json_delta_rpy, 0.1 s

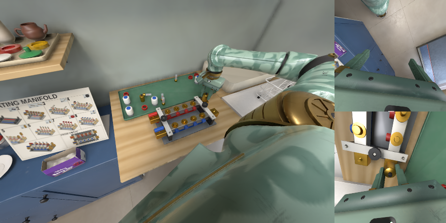R 312 -514 996, -1 0 -100, 99 10 -1, 29. L 204 462 1123, 1 1 -100, -50 87 0, 110. Base. Head -42 50. Camera 109 -52 1411, 48 -43 -77, -67 -74 0

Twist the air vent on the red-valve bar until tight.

{"right": {"position": {"x": 0.1, "y": -0.1, "z": 0.0}, "rotation": {"roll": 0.0, "pitch": 0.2, "yaw": -10.7}, "grip": 0.40}}
